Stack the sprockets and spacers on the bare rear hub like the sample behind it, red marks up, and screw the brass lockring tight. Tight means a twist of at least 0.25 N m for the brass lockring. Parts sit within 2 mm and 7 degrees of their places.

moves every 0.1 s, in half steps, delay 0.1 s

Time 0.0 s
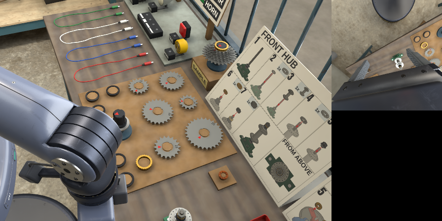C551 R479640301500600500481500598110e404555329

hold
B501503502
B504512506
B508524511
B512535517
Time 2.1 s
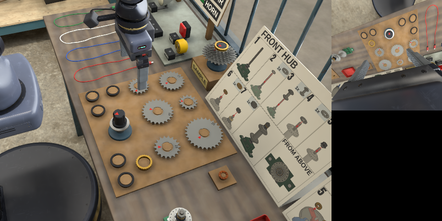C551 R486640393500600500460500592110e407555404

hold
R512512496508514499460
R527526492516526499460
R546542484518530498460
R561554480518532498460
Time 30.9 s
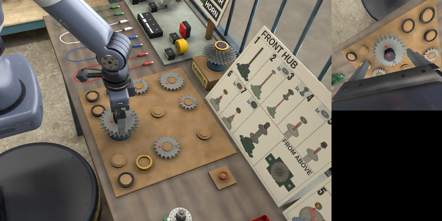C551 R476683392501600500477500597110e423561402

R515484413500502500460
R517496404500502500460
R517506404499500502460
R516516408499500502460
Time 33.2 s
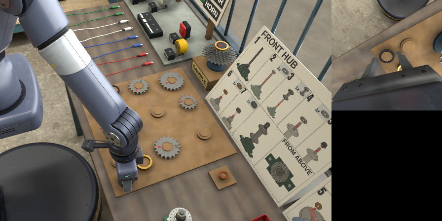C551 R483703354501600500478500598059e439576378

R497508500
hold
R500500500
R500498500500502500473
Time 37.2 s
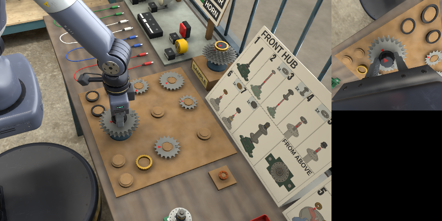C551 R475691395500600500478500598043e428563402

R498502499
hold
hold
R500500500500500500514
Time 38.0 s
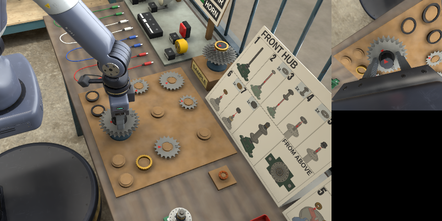C551 R475692395500600500478500598053e429564402

R502472501500502500540
R510454514500502500540
R524442535500502500539
R539450555500504500500
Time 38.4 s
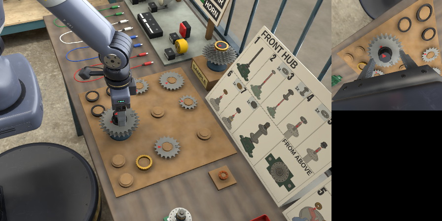C551 R477685397501600500480500598077e425561403

R552474571500504500500
R561492583500504500500
R565498588500504500500
R563500587500506500500
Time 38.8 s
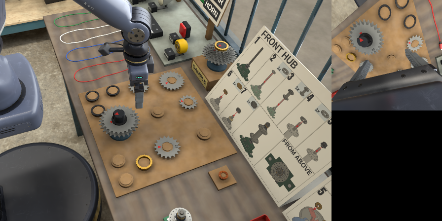C551 R489680414500600500483500599103e427562409

R562504586
R562508586503504500500
R562514586503504500500
R558526581501504498500
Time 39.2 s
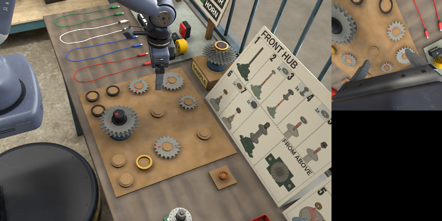C551 R503681433500600500487500599103e437569418

R553540574501504498500
R545554561501506498500
R530562541
R517556522501504498500
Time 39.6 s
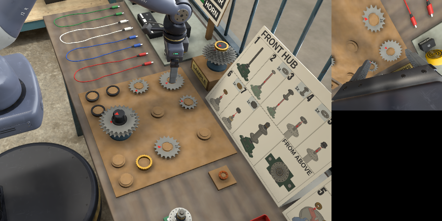C551 R513691448500600500490500600103e448580427

R506538509
R499522502
R498510499
hold
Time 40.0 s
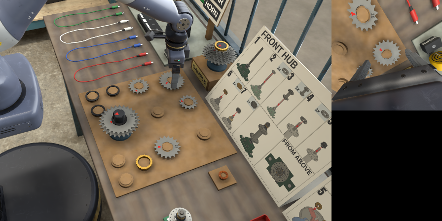C551 R515699450500600500492500600103e453586430

hold
hold
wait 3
R498512499
R498526499
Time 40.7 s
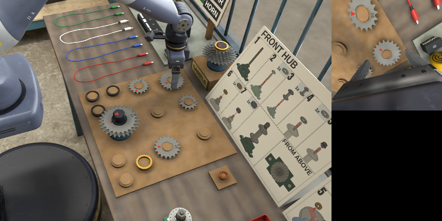C551 R515699450501600500492500600103e453586430

R498526499
R498520499
R498512499
R500508497
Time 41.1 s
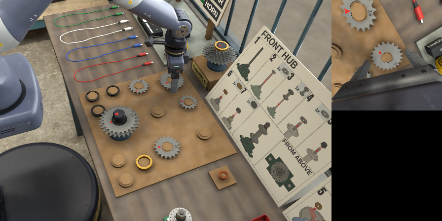C551 R515705450500600500492500600103e455589431

hold
R498500499
R498498499500498500473
hold
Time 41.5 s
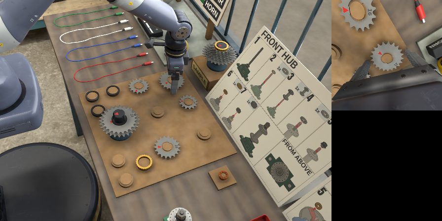C551 R515705450501600500491500600102e455590431

R498498499
hold
R498496499
R498488499
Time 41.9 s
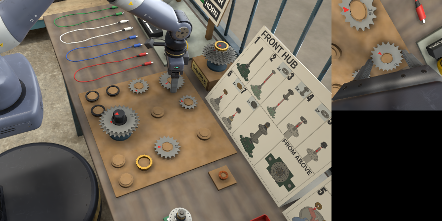C551 R515705450500600500491500600088e455590431

R498474499
R497458498500504500500
R493442493500508500500
R483428478500508500500
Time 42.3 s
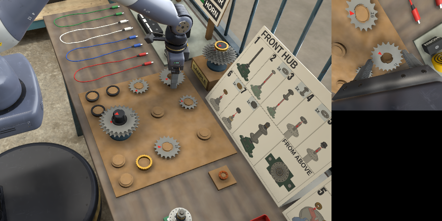C551 R515699450501600500493500600088e453587430

R473422461500508500500
R461432445502510501500
R451448434502510501500
R446466425500508500500
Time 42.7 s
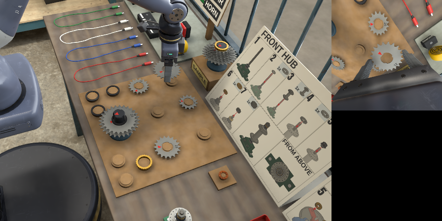C551 R508684441501600501500499600088e444576424

R442480419499508502500
R440490418499508502500
R439496420499508502500
R441498421498508499500
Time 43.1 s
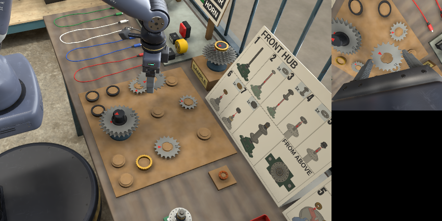C551 R496680423500600501506499600088e434567415

R442498419498510499500
R440498418499510502500
R442500422499508502500
R450504432500508500500
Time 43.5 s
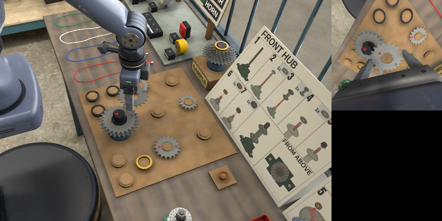C551 R483680406500600500513499599088e425562408

R459508447500508500500
R474510464
R487512484499502502500
R496510495
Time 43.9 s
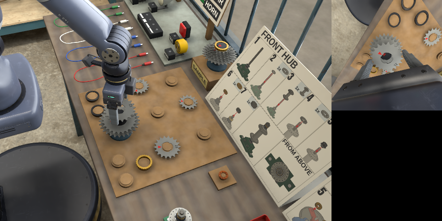C551 R475682396501600501517499599088e421560403

hold
R498500499
hold
R500500500
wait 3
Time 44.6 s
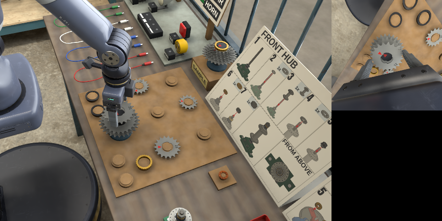C551 R475684395500600500517500598088e422560403

R498504499
R497510500
R497516500
R500518500
R500524500
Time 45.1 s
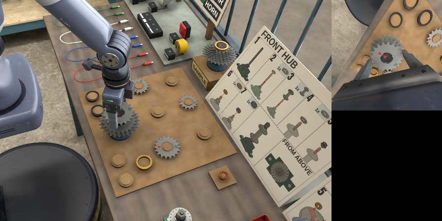C551 R475686395500600500517500598088e424561402

R500526500
R500522500
R498514499
hold
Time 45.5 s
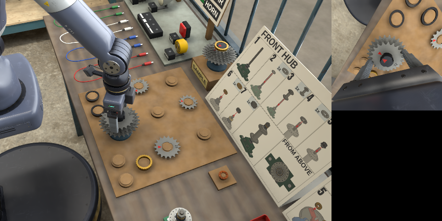C551 R475691395500600500517500598088e428563402

hold
hold
R500500500500500500514
R500500500500500500510
hold
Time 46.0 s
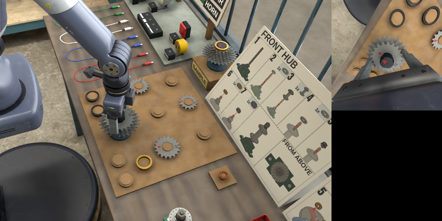C551 R475692395500600500517500598090e429563402

hold
R497490500
R497472500500504500500
R490454507500510500500
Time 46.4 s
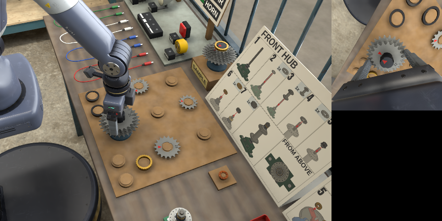C551 R475691395500600500517500598098e428563402

R479440519500518500500
R461452538500522500500
R442484554500524500500
R436518560500524500460
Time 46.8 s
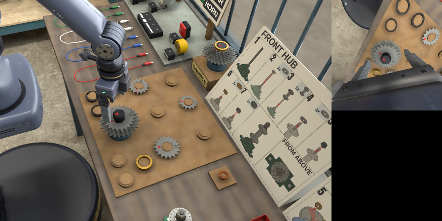C551 R470681400500600500529500596098e416558405

R442546554500524500500
R457560540500524500500
R473566525501524498500
R486558512503518500500
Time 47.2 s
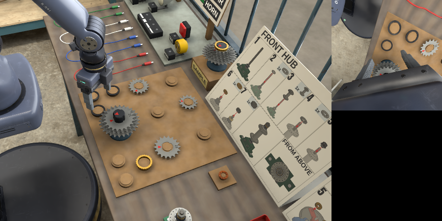C551 R458689411501600499546500589076e416558409

R495536504502508501500
R497520500
hold
R500502500
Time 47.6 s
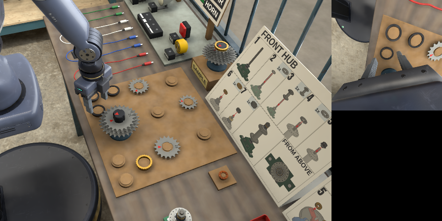C551 R456698413501600500554500584058e425561411

hold
hold
hold
R498500499
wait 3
R501514498
R501526498
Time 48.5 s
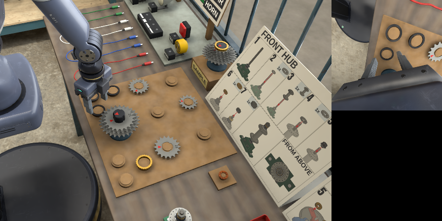C551 R456699413501600500553499584058e425562411

R500528500
R498522499
R498514499
R500508500
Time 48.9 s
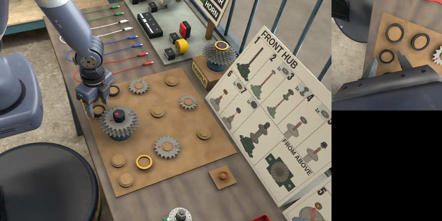C551 R456704413500600500553500585058e432565411

hold
hold
R498498499500500500473
hold
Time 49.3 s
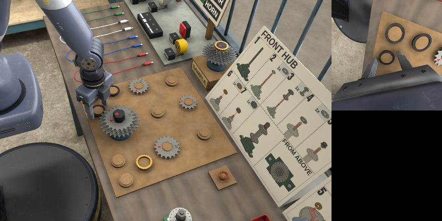C551 R456705413501600500553500584058e433566411

hold
hold
hold
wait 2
R500488500
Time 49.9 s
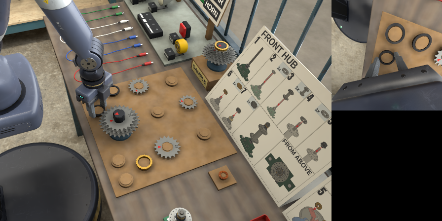C551 R456705413501600500553500584043e433566411

R501474498
R502456497
R506438492500502500500
R517422483
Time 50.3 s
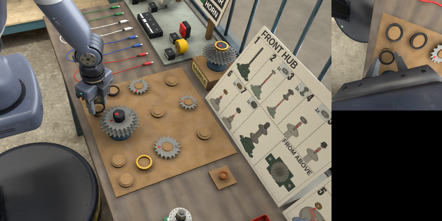C551 R457700413501600500553499585043e427562411

R531418470
R548430453
R562452441
R562480441
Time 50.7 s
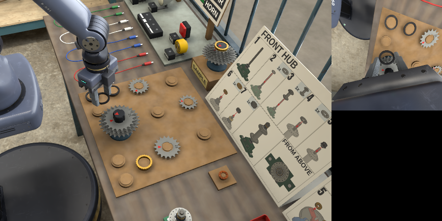C551 R463683406501600500554499584043e413557407

R553500449
R536512467
R516516484
R503510495
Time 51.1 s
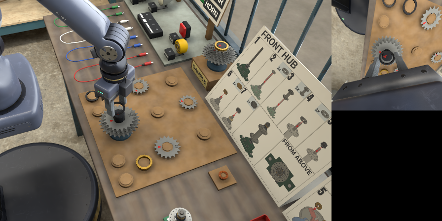C551 R475682396500600500554500584043e420559403

R501504498
R500502500
hold
hold
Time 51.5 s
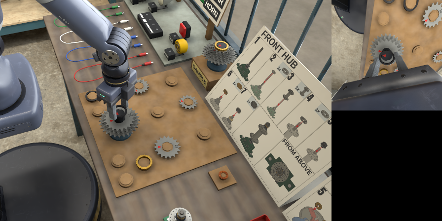C551 R475683395501600500554500584043e422560403

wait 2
R497504500
R497512500
R498516499
R500516500
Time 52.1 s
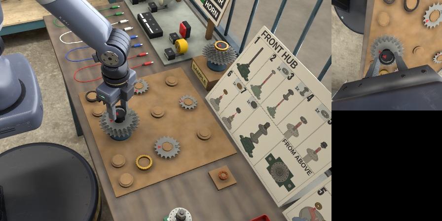C551 R475685395500600500554500584043e423560403

R500520500
R498524499
R498520499
R500514500
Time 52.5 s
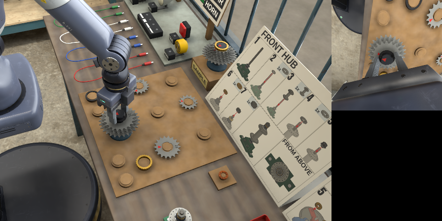C551 R475689395501600500554500584043e426562402

hold
hold
hold
R498500499500500500514
R498500499500500500510
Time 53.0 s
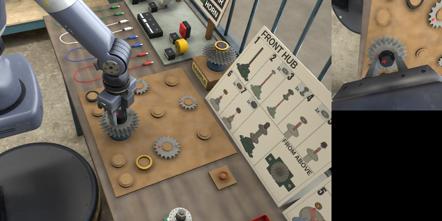C551 R475691395501600500554500584043e428563402

hold
hold
R500490500501498498538
R501474498501494498500
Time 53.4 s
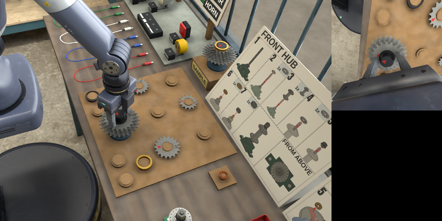C551 R475691395500600500554500584053e428563402

R512458494500484500500
R528450488500474500500
R547458482500468500500
R561478477500466500500
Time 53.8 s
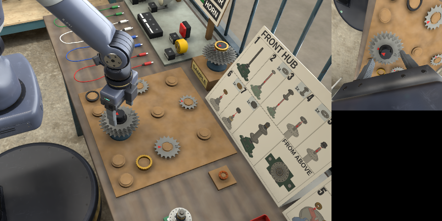C551 R478683394501600500544499590080e423561402

R569496473500466500500
R570504471500466500500
R570512471498466499500
R567520471498466499500
